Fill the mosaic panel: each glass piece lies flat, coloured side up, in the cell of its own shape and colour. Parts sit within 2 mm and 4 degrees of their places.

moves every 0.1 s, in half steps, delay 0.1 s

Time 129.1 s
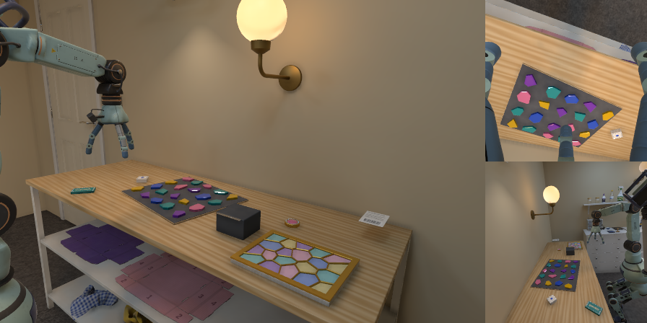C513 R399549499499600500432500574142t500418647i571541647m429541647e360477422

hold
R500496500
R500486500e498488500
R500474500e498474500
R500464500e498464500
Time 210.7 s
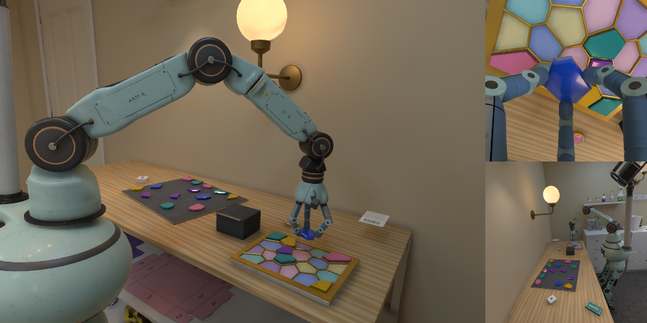C513 R556596450499600500419499558043t500470646i525515647m475514646e486484438

R518546487
R505532497
R500516502
R500504502
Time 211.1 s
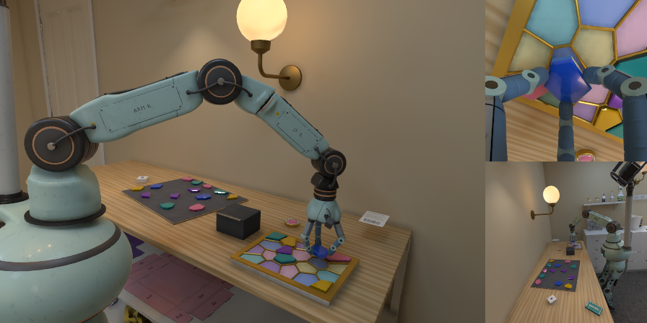C513 R562606446500600500418500557043t500470646i525515647m475514646e491494436

hold
hold
R500510500
R502522502500498500500
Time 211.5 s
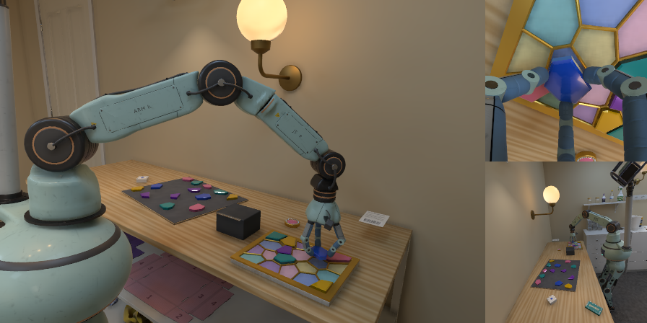C513 R562606446500600500418500557043t500470646i525515647m475514646e491494436

R502526502
R500522500
Ri488495495m510495496
hold
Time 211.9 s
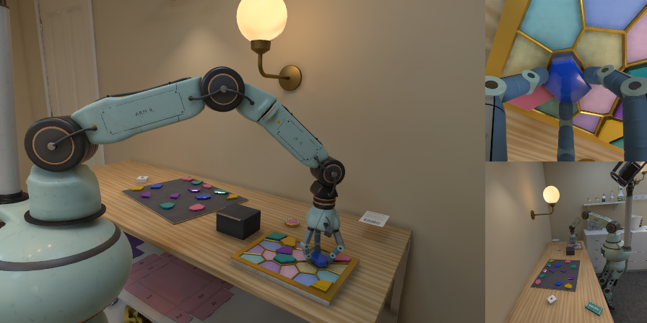C513 R562612446500600500418500557043t500470646i525515647m475514646e492497436

R500500500
hold
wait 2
R500502500500498498500t500504499i494497498m506498498
Rt500499500i500500501m501500500
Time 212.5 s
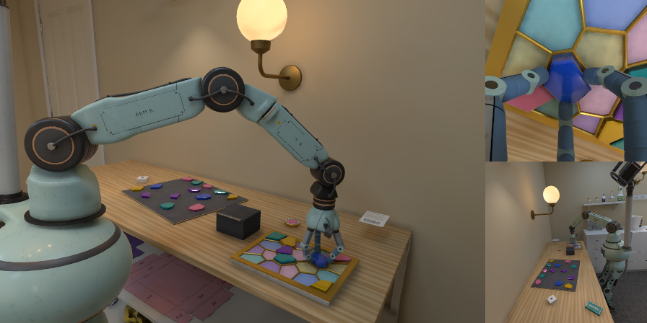C513 R562612446500600500418500557043t500470646i525515646m474514646e492498436

R498502500t500498500i502501500m498501500
Rt500496500i503502500m496502500
R500494500t500489500i510506499m490506500
R500484498t500482500i517510500m483510500
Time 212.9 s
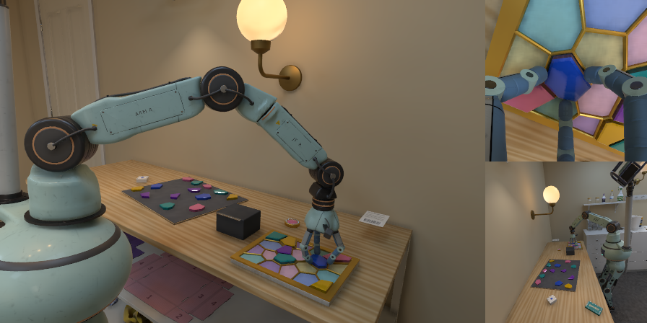C513 R562612446501600500417501556049t500467646i527516646m472516646e492497436

R500464498i515508500m486509500
R497444504t500491500
R482424523
R464420547
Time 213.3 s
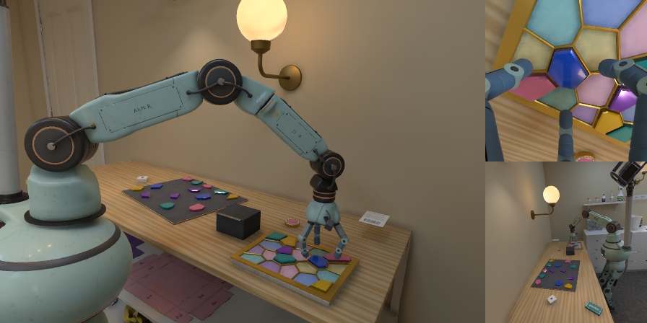C513 R561603447501600500417501556083t500450646i543525646m457525647e488488437

R444444574498502502500
R429478592
R423494603500502500500
R421498603502504500500
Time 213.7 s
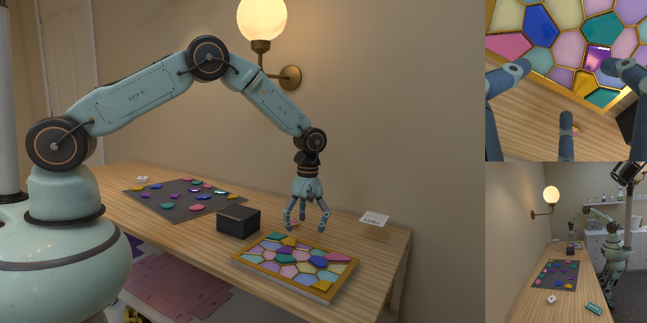C513 R550593461501600499418501557084t500450646i543525646m457525647e481479444

R421500601502504502500
R423500601
R423500603500502502500
R423500603500504502500
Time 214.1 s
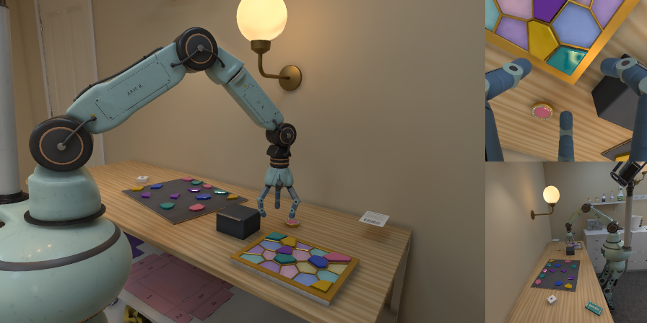C513 R533593484501600500419501559084t500450646i543525646m457525647e472473455

R423500601502504500500
R421500601502504500500
R421500601
R423500603502502502500
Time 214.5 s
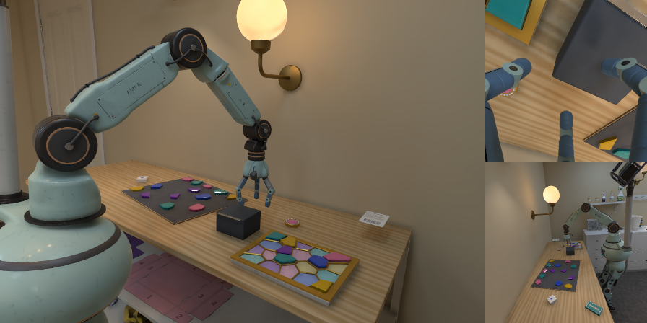C513 R513592509501600499421501561084t500450646i543525646m457525647e461472470

R423500603502504502500
R421500603
R421500603502502500500
R423498601502504500500
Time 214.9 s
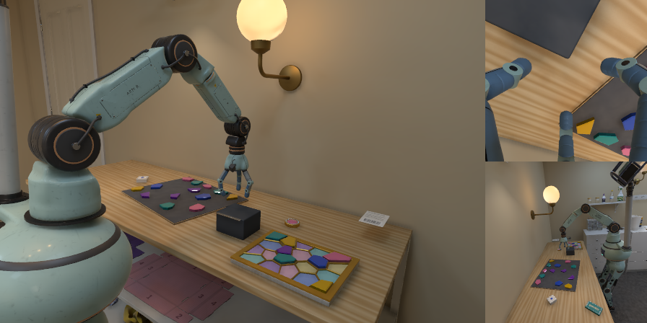C513 R498592529500600499422500563084t500450646i543525646m457525647e454474478

R423500599
R423500601502502502500
R423502603502504502500
R421504603
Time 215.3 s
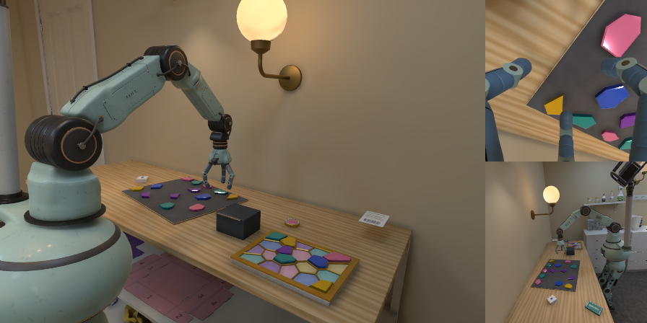C513 R478592555500600500424500565084t500450646i543525646m456525647e443483492

R426518598500502500500
R434536587
R454556560
R477562533
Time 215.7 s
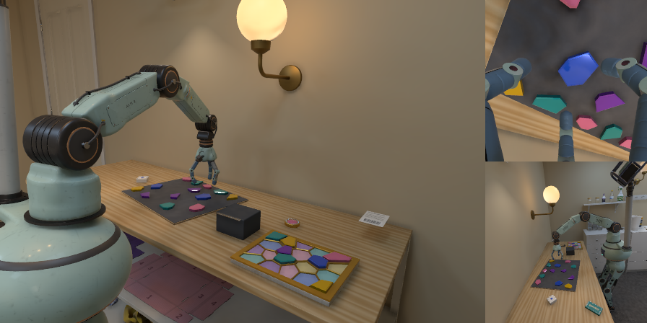C513 R464597573500600499425500566084t500450646i543525646m456525647e437494501

R492550513
R497534504
R500516500502500500500
hold
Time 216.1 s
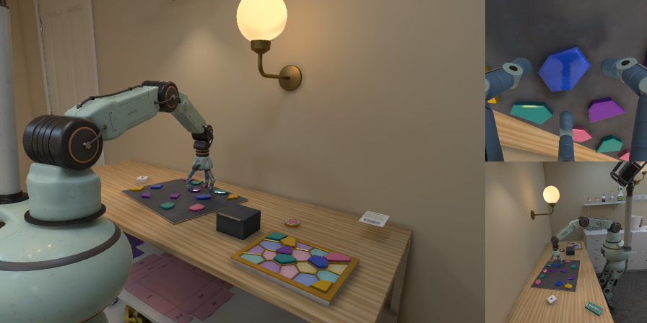C513 R461607578500600499425500566084t500450646i543525646m456525647e436504505

hold
R500510498t500505500i496498500m504497500
R499520496
R499524496t500505500i496498500m504497500
